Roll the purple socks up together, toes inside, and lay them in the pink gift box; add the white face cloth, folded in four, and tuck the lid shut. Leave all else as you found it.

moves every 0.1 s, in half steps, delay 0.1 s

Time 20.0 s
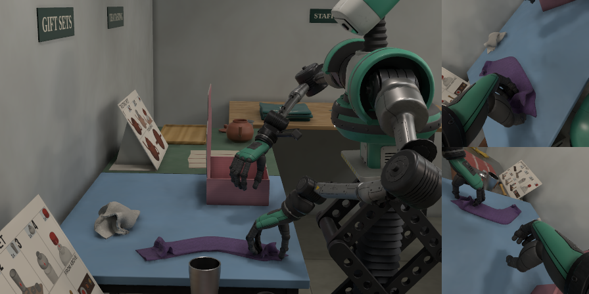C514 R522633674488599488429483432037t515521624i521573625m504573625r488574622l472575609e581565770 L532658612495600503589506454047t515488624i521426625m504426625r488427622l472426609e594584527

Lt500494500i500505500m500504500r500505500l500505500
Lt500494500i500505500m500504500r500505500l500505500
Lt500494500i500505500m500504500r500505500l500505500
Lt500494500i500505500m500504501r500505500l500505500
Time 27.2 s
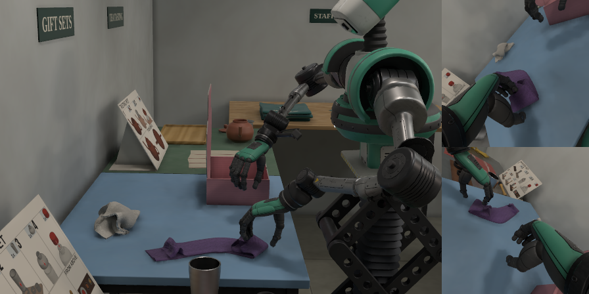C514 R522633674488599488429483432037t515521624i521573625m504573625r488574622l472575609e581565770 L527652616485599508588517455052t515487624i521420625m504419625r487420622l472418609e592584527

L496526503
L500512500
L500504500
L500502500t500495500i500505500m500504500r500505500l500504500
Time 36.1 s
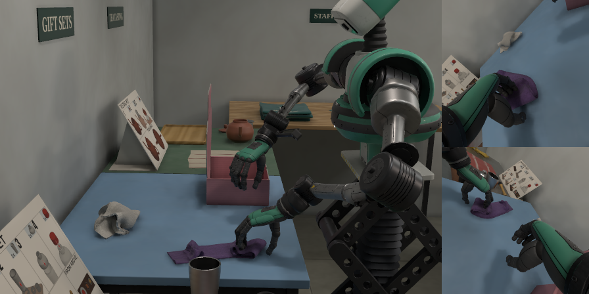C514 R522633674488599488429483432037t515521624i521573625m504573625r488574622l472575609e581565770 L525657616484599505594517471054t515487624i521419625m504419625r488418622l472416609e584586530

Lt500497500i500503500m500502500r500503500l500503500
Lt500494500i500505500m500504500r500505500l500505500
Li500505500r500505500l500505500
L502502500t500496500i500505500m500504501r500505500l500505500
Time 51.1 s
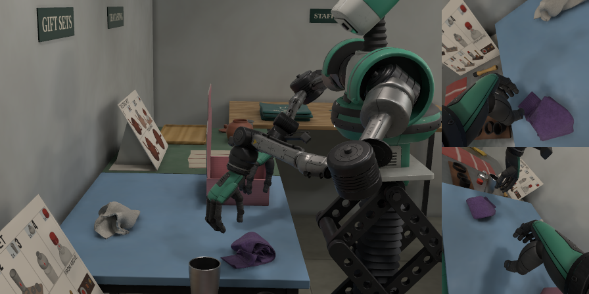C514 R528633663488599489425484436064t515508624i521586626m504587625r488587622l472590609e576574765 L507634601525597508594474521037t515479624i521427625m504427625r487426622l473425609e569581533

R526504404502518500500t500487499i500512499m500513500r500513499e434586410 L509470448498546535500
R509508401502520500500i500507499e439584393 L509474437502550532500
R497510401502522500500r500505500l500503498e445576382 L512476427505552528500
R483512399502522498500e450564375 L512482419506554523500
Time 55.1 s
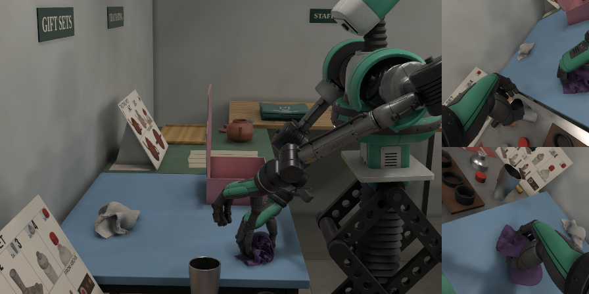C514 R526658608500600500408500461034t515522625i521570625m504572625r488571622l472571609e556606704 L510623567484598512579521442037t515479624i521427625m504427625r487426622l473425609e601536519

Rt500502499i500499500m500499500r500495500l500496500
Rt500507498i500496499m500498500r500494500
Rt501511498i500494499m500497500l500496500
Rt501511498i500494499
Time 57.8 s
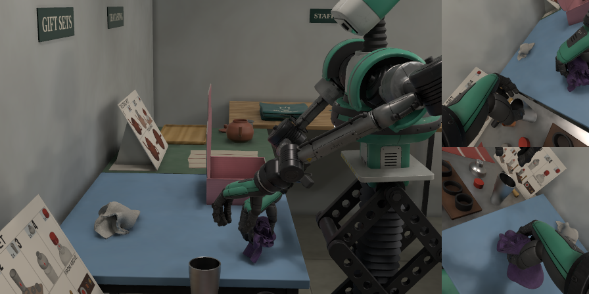C514 R526647609501600500408500461023t515527625i521564625m504565625r487560622l472562609e553603705 L510623567484598513579521442037t515479624i521427625m504427625r487426622l473425609e601536519

R491446579500504500500
R487456600500506500500e503478587
R487460610502506498500
R487462614502506498500
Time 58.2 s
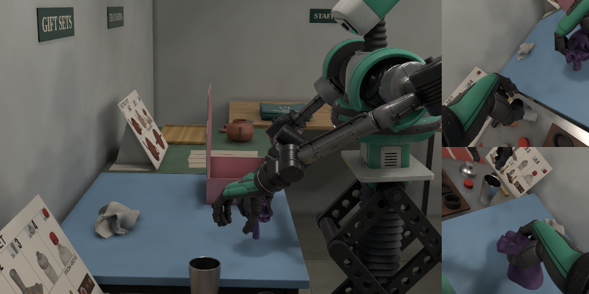C514 R524636624500600500407500463023t515527625i521564625m504565625r487560622l472562609e552600718 L510623567484598513579521442037t515479624i521427625m504427625r487426622l473425609e601536519

R487464614
R487464614500504500500e534458604
R487464614500506500500e540448603
R489466614500506500500
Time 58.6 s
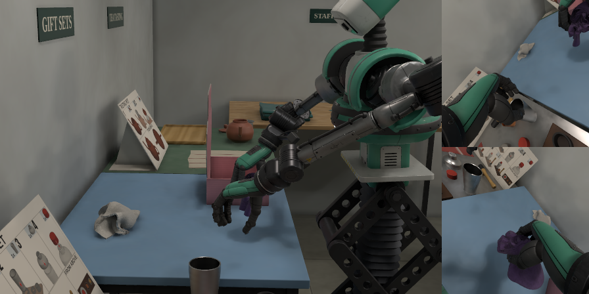C514 R521628646501600500406501466023t515527625i521564625m504565625r487560622l472562609e558594739 L510623567484598513579521442037t515479624i521427625m504427625r487426622l473425609e601536519

R490468615502506500500
R491474615502506500500
R494478617500508500500
R498486618500508498500
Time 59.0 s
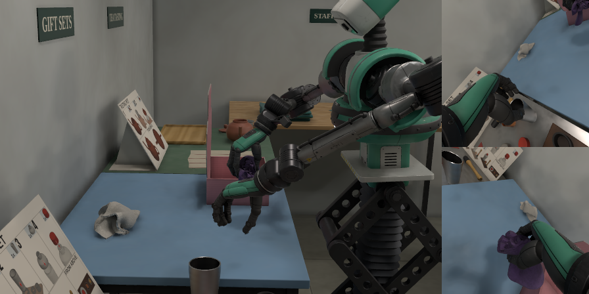C514 R519622669500600500405500470023t515527625i521564625m504565625r487560622l472562609e569581758 L510623567484598513579521442037t515479624i521427625m504427625r487426622l473425609e601536519

R500490620500508498500
R500494620502508500500
R502498619502510500500
R502500619502510500500
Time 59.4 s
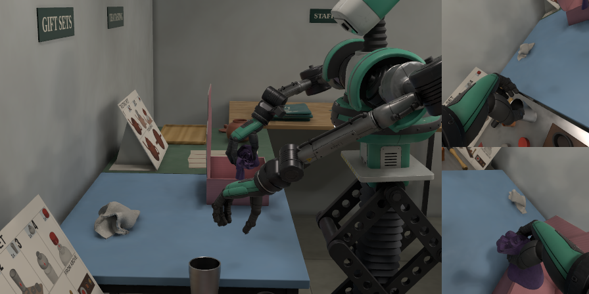C514 R518620693501600500403501475023t515527625i521564625m504565625r487560622l472562609e587563772 L510623568484598513579521442037t515479624i521427625m504427625r487426622l473425609e601536519

R503500621500510500500
R503498621500510500500
R505498609500510500500e562432493
R503498564e531466493
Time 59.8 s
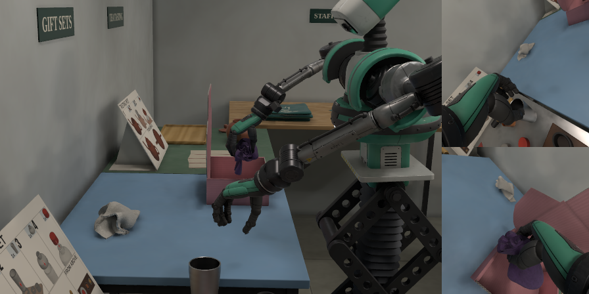C514 R518620717501600500402501482023t515527625i521564625m504565625r487560622l472562609e603543775 L510623567484598513579521442037t515479624i521427625m504427625r487426622l473425609e601536519

R500500522e514490500
hold
hold
R500498500 L500500500
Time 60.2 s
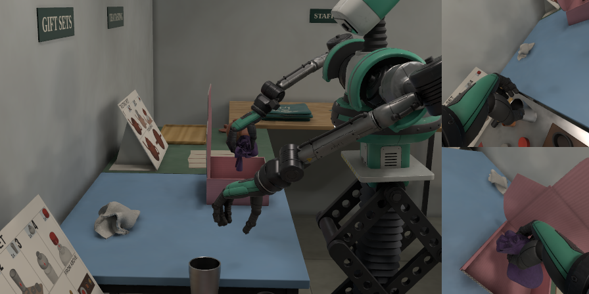C514 R519620725501600500401501484023t515527625i521564625m504565625r487560622l472562609e608539774 L510623567484598512579521442037t515479624i521427625m504427625r487426622l473425609e601536519

hold
hold
hold
hold
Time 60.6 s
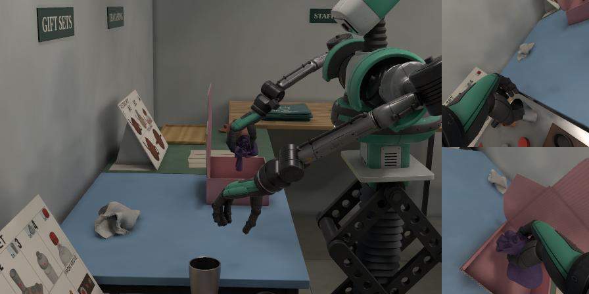C514 R519619725501600500401501484023t515527625i521564625m504565625r487560622l472562609e608539774 L510623567484598512579521442037t515479624i521427625m504427625r487426622l473425609e601536519

hold
hold
hold
hold
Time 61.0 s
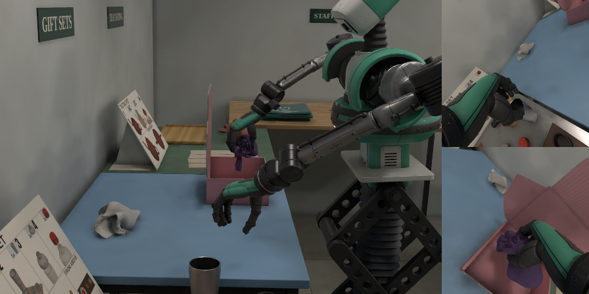C514 R519619725501600500401501484023t515527625i521564625m504565625r487560622l472562609e608539774 L510623567484598512579520442037t515479624i521427625m504427625r487426622l473425609e601536519

hold
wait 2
R498504500
R489530506500504500500
R480560512500508500500
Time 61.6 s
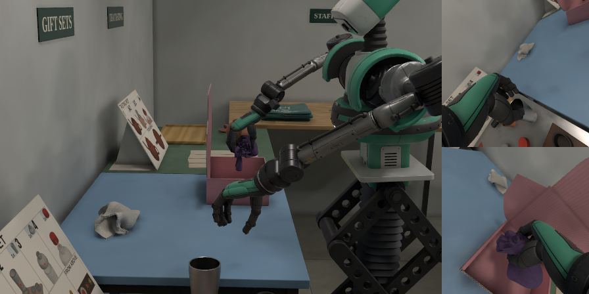C514 R518620725501600500401501484023t515527625i521564625m504565625r487560622l472562609e608539774 L510623567484598512579521442037t515479624i521427625m504427625r487426622l473425609e601536519

R476576514500510500500
R478578514500508500500
R488572512500508500500
R503566508
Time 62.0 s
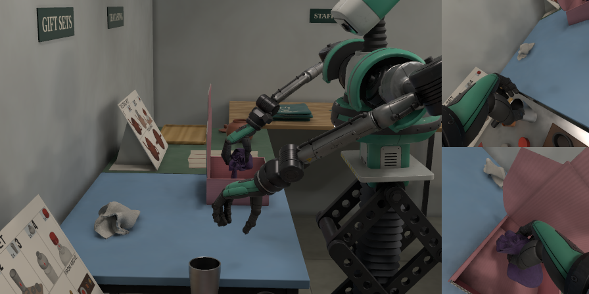C514 R514633728501600500401501490023t515527625i521564625m504565625r487560622l472562609e601548775 L510623568484598512579520442037t515479624i521427625m504427625r487426622l473425609e601536519

R521556504502504502500
R533550502
R538548499500502500500
R538546499499500494500
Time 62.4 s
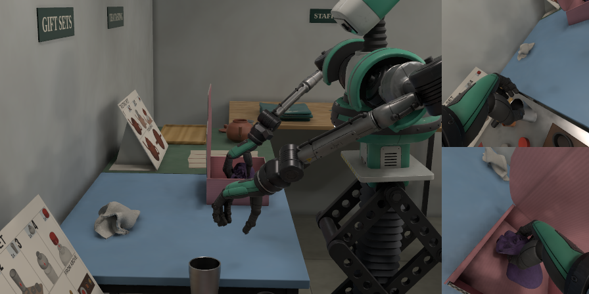C514 R517645729501600500400501492023t515527625i521564625m504565625r487560622l472562609e599552775 L510623567484598512579520442037t515479624i521427625m504427625r487426622l473425609e601536519

R526540500501500484500
R511532502503500471500
R492526501505500457500
R484520499503500449500t500501500i500499500
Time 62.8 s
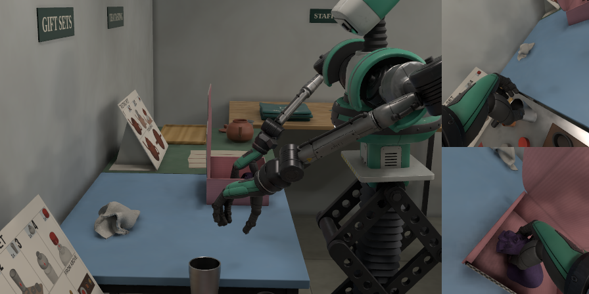C514 R523654729511599501401511493023t515527625i521564625m504565625r487560622l472562609e597555774 L510623567484598512579521442037t515479624i521427625m504427625r487426622l473425609e601536519

R487508494500500465500t500494501i500507501m500507502r500508502l499508502
R495498497t500480501i500522502m500520502r500522502l497522501
R502496500500500502500t500472500i500531500m500524501r500533500l499528499
R502498502499500506500t500476499i500530499m500528499l501525495
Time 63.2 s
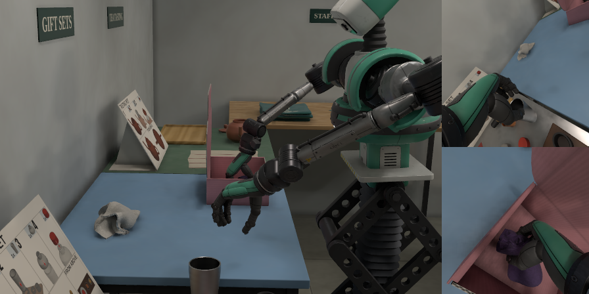C514 R521656729534594502406534493035t515520626i521569626m504571626r487569624l471571611e591563773 L510623568484598512579520442037t515479624i521427625m504427625r487426622l473425609e601536519

R502502502499500506500t500487499i500528497m500523498r500516498
R500506502501500504500i500523496m500519498r500507499l502507497
R500506502501500504500i500519495m500514498
R502506502499500504500
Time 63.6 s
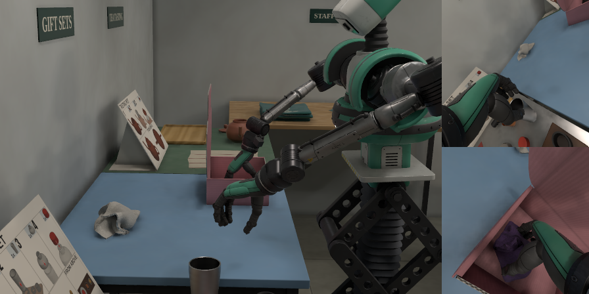C514 R521654729529596502405529493085t515497625i521596626m504598625r487596622l472594608e592561773 L510623567484598513579521442037t515479624i521427625m504427625r487426622l473425609e601536519

R502504502499500504500m500506499
R502502502499500504500i501502500m500504500
R502500502501500504500i500495502m500502501
R502500500501500504500i500490503m500499501
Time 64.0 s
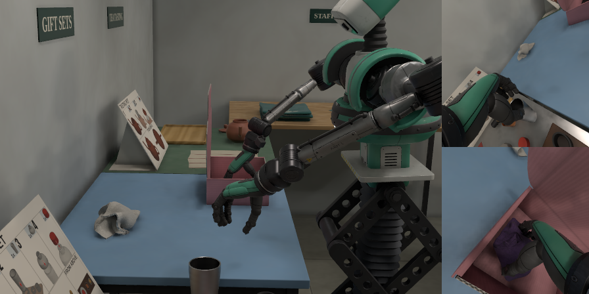C514 R521654729526597502404526493094t515497625i521609622m504604623r487597622l472598606e593560773 L510623567484598513579521442037t515479624i521427625m504427625r487426622l473425609e601536519

R502498500499500504500i500490502m500497501
R500492500499500506500m500496501
R498466500499500508500i500497501m500496501
R494438499500500510500m500496501
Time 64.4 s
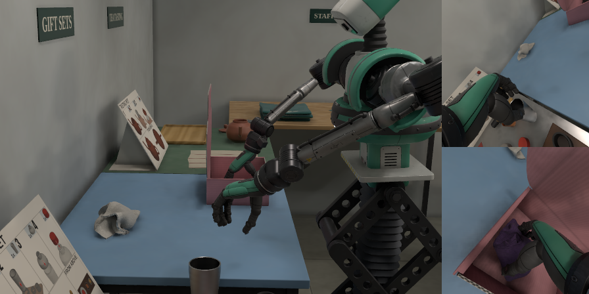C514 R521654729522597502403522493088t515497625i521598625m504602625r487597622l472598606e595559774 L510623567484598512579520442037t515479624i521427625m504427625r487426622l473425609e601536519

R493418493500500510500m500497500
R491414485499498508500
R490408467499494504500m500499500
R488408455498490502500
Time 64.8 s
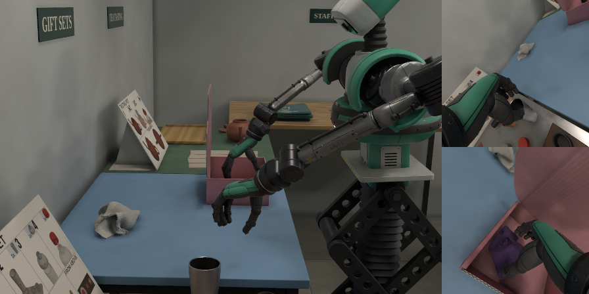C514 R520640728516599501402516492085t515497625i521597625m504597625r487597622l472598606e599551775 L510623567484598512579521442037t515479624i521427625m504427625r487426622l473425609e601536519

R492438465500492500500
R497474484
hold
hold
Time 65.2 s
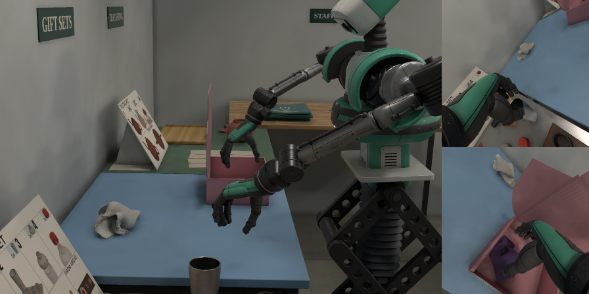C514 R519627721515599502402515488085t515497625i521597625m504597625r487597622l472598606e599549775 L510623567484598513579521442037t515479624i521427625m504427625r487426622l473425609e601536519

hold
hold
hold
Rt500499500i499501500m500495499r500499500
Rt500497500i498504500m500477494r500484498l500495502
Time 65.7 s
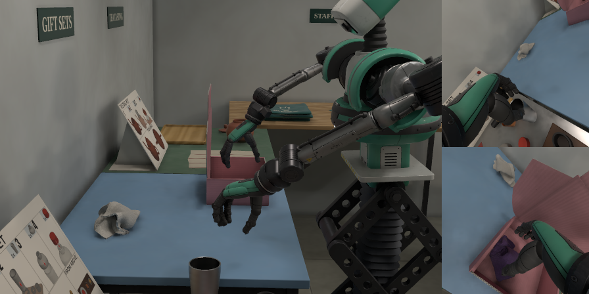C514 R519627721515599502402515488085t515497625i521597625m504597625r487597622l472598606e599549775 L510623567484598513579521442037t515479624i521427625m504427625r487426622l473425609e601536519

Rt500494499i496507499m501454474r501459486l502471503
Rt500493498i495507498m502456458r502449461l507445484
Ri498504498m500473460r503462452l506450460
Ri497502499m500491479r502484464l507474455
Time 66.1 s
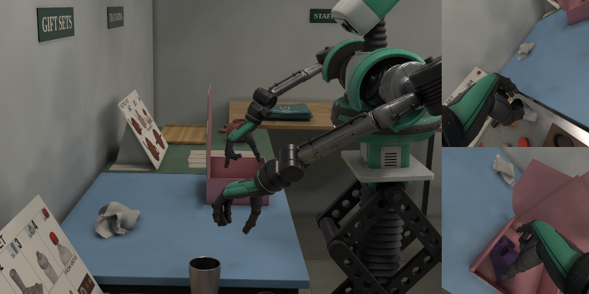C514 R519627721515599502402515488071t515490624i517603625m505548591r489547595l475551601e599549775 L510623567484598512579520442037t515479624i521427625m504427625r487426622l473425609e601536519

Rm501498490r501497484l502496472
Rt500499500i499503499m500499495l500501488
Rr500500498l500501496
Rr500500498l499500497
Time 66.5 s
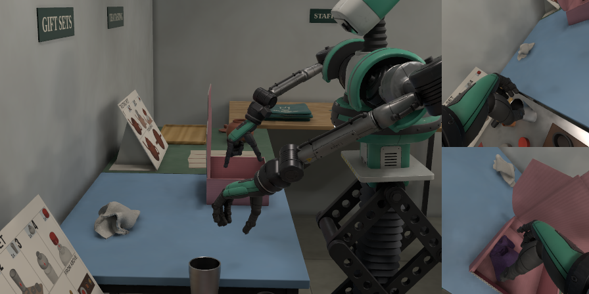C514 R519627721515599502402515488072t515488623i515605624m506544575r490540570l479539562e599549775 L510623567484598512579520442037t515479624i521427625m504427625r487426622l473425609e601536519

Rr500500498 Lt500503501i500496501m500504499r500501500
Rr500500498l500500499 Lt500513502i498486502m501516489r500509497l501505499
Lt500524501i496477501m501527471r501527480l504523491
Lt500528498i495474497m502523461r502531459l507535473
Rr500501499 Lt500521497i496482496m501513466r503520454l505529457
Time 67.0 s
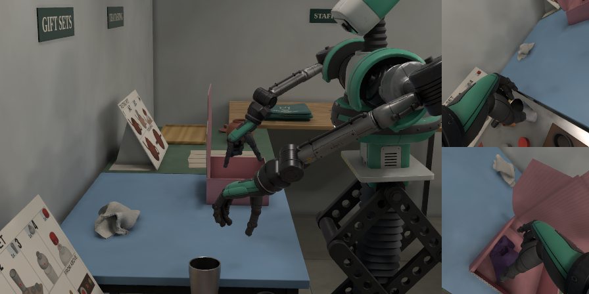C514 R519627721515599502402515488072t515488623i515605624m506543575r490540567l479539560e599549775 L510623567484598512579520442048t515491626i519413627m505444612r487439616l474434607e601536519

Lm501503479r502507470l502513462
Ll500501481
Li500499500m500500495r500500498l500498494
Lr500499495l500499497
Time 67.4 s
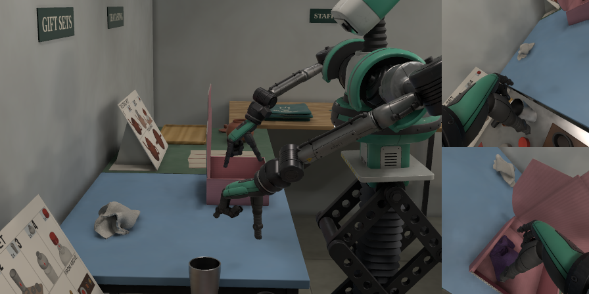C514 R519627721515599502402515488072t515488623i515605624m506543575r490540566l479539560e599549775 L510623567484598512579521442071t515512623i515395623m506456576r490460571l479462563e601536519

Li500502501
R500498476498498502500t500506501i500494501 Lt501494501i500513502r500500497
R499496435499494504500t500511501i500489501 Lt501489502i500517502
R497492403499490506500t500512501i500488501 Lt500488501i500514501
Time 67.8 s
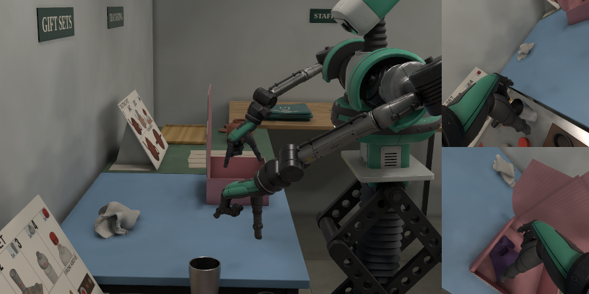C514 R519627720514599502402514487069t515489623i515604624m506543575r490540566l479539560e599550775 L510623568484598512579520442068t515511623i515399625m506457574r490459566l478461560e601536519

R495490391499488508500t500513500i500488500 Lt500487500i500510500
R492488394497486509500t500513500i500487500e440564482 Lt500490500i500510500
R487484399497484509500t500513500i500487500e437560478 Lt500489500i500510500
R478476406496482511500t500513500i500487500e436552472 Lt500488500i500511500
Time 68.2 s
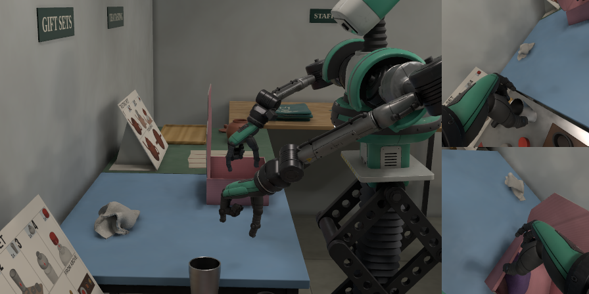C514 R518625700509600502403509479044t515506624i515587625m506543575r490540566l479539560e588562772 L510623567484598512579520442043t515495624i515416626m506457574r490460566l478461560e601536519

R471468412496478511500t500511500i500489500 Lt500490500i500507500
R460462420494474511500t500508500i500495500 Lt500490500i500506500
R451456425494472511500t500501500i500497500 Lt500499500
R445452428492470514500t500502500 Lt500498499i500508498m500500499r500500499l501500499
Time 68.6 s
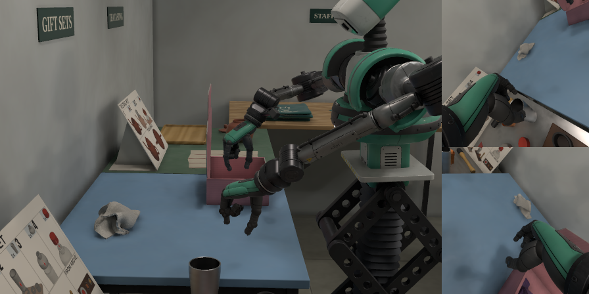C514 R512619682502600500406502465024t515520624i516573625m506543574r490540566l479539560e576572766 L510623567484598512579520442026t515482625i515426626m506457574r490460566l478461560e601536519

R441448431492468514500i500497500 Lt500499500i500502500m500500501r499500500l501500500
R439446431492468514500t500507499i500492499m500500498r500500498l500500498 Lt500495500m500500501r499500500
R440446433492468514500t500501500i499499500m500501500r499500500l501500500 Lt500499500i500499500r500500501
R455460449494476511500i499502500r500500501l500500501 Lt500494499i500506499m500499499r500500499l500500499
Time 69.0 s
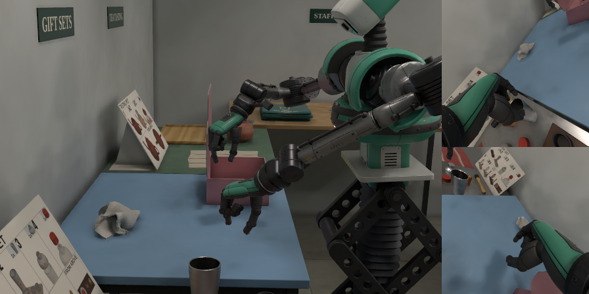C514 R501609668494600495416492446020t515522624i516570625m506543574r490540566l479539559e564575758 L510623567484598512579520442021t515480624i515430626m506457574r490460566l479461560e601536519

R477480475r500500501l500500501 Lt500498500i499500500m500499500r501500500l499500500
R495494495 Ll500500501
Li500497500m500500501l500500501
Ll501500500
